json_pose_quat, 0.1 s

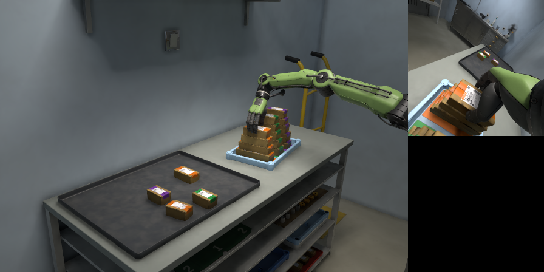R 381 -659 913, 1 1 -100, 78 63 2, 56, tips 15 11 124, 21 82 125, 4 82 125, -12 82 121. Base. Camera 1143 729 1438, -32 -88 -34, -94 33 2
{"arm": {"position": [0.381, -0.659, 0.913], "rotation": [0.003, 0.430, 0.903, 0.007], "gripper": 0.056, "thumb": [0.015, 0.011, 0.124], "index": [0.021, 0.082, 0.125], "middle": [0.004, 0.082, 0.125], "ring": [-0.012, 0.082, 0.121]}, "base": [0.000, 0.000, 0.000]}

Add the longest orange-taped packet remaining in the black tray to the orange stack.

{"arm": {"position": [0.381, -0.660, 0.914], "rotation": [0.003, 0.430, 0.903, 0.010], "gripper": 0.059, "thumb": [0.015, 0.009, 0.124], "index": [0.021, 0.084, 0.125], "middle": [0.004, 0.084, 0.125], "ring": [-0.012, 0.085, 0.121]}}
